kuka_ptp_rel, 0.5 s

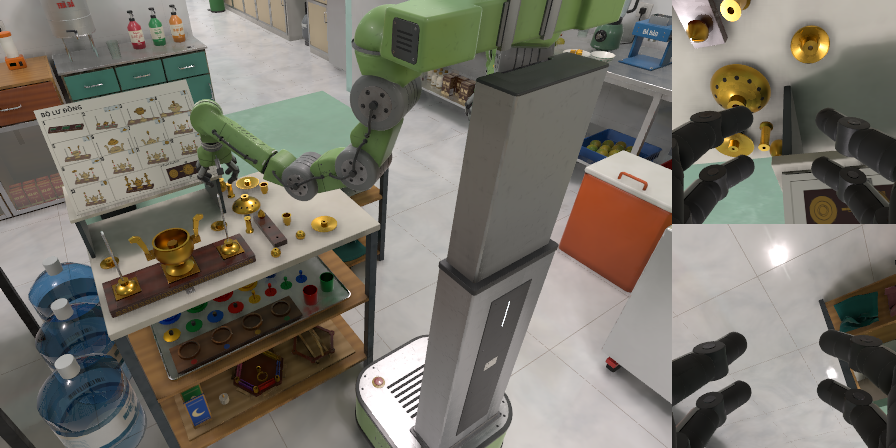R joints 44 -21 67 82 122 151 11, 390 -464 233, 22 -10 -97, 42 91 0, 45, tips 18 -31 147, 18 31 147, -18 30 147, -18 -31 147. L joints 30 16 35 65 152 124 9, 594 423 195, 36 -8 -93, 22 98 0, 39, tips 18 27 146, 18 -28 146, -18 -28 146, -18 27 146. Torso joints 782. Base. Camera -589 724 901, 68 -41 -61, -53 -85 -3

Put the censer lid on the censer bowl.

R: PTP_REL {A1 -0.07, A2 0.07, A3 -0.05, A4 -0.05, A5 -0.02, A6 -0.03, A7 0.07}
R: GRIP(45.8)
L: PTP_REL {A1 -16.91, A2 -0.45, A3 -8.50, A4 3.82, A5 -11.48, A6 -15.58, A7 55.99}
L: GRIP(39.1)
